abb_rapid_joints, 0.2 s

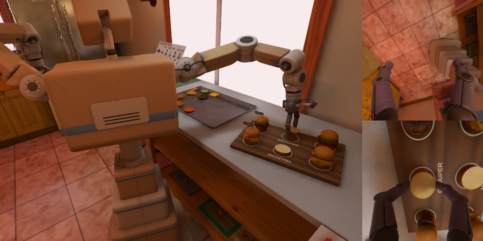R joints 156 75 42 76 69 15 -12, -174 -715 64, -15 -7 -99, -51 86 1, 51, tips 0 -34 146, 0 34 146. L joints -23 136 37 114 -73 39 -125, 330 368 210, 0 0 -100, 0 -100 0, 126, tips 0 75 146, 0 -74 147. Torso joints 481. Base. Camera -811 -58 572, 85 -20 -49, -26 -97 -5
T_ROB_R: MoveAbsJ [155.6,75.1,41.9,75.7,68.7,15.4,-12.5], vmax, fine, tool0;
T_ROB_R: g_MoveTo 51.3;
T_ROB_R: Set_thumb [0.0,-33.7,145.8];
T_ROB_R: Set_index [0.0,34.3,146.4];
T_ROB_L: MoveAbsJ [-22.9,136.3,37.5,114.5,-73.4,38.6,-124.8], vmax, fine, tool0;
T_ROB_L: g_MoveTo 126.1;
T_ROB_L: Set_thumb [0.0,74.5,146.0];
T_ROB_L: Set_index [0.0,-74.1,146.6];
Set_torso [480.5];
Set_base [0.0,0.0,0.0];

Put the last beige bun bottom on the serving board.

T_ROB_R: MoveAbsJ [152.9,76.8,44.2,75.5,68.5,13.0,-12.4], vmax, fine, tool0;
T_ROB_R: g_MoveTo 36.3;
T_ROB_R: Set_thumb [0.0,-31.1,145.5];
T_ROB_R: Set_index [0.0,29.2,145.6];
T_ROB_L: MoveAbsJ [-23.0,136.2,37.4,114.6,-73.3,38.3,-124.7], vmax, fine, tool0;
Set_torso [481.7];
